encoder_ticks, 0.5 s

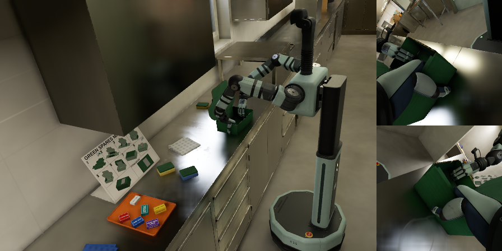R joints 100 23 47 79 16 -39 -116, 508 -69 922, -1 4 -100, -18 98 4, 3, tips 14 34 102, 17 50 105, 3 48 104, -10 47 101. L joints 115 16 7 89 -20 -38 -100, 476 167 917, -1 9 -100, 19 98 9, 26, tips 13 -20 105, 18 -59 105, 3 -59 105, -11 -59 102. Torso joints 810. Base. Camera -450 1673 1975, 57 -66 -48, -80 -59 -14
3187,2315,2582,2947,2233,1604,733,3,14,34,102,17,50,105,3,48,104,-10,47,101,3359,2231,2127,3060,1816,1621,912,26,13,-20,105,18,-59,105,3,-59,105,-11,-59,102,810,0,0,2048

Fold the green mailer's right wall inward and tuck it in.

3167,2305,2578,2924,2224,1602,728,0,18,65,83,17,28,94,4,38,99,-10,44,100,3353,2231,2129,3050,1816,1615,914,26,13,-20,105,18,-59,105,3,-59,106,-11,-59,102,810,0,0,2048
